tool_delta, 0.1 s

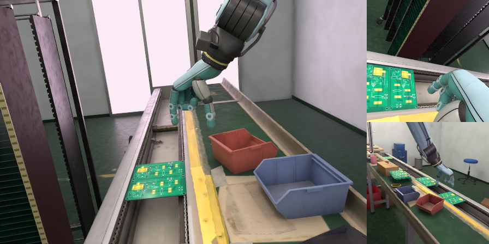R 2 181 587, -1 100 -3, -85 0 52, 53, tips 15 1 125, 16 93 126, 6 44 75, -10 40 66, -21 39 59. Camera 302, -3 30 95, 100 10 0

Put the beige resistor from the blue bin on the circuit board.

R531494499501478505487t500510500i500489500m500500500r500500500l500500500
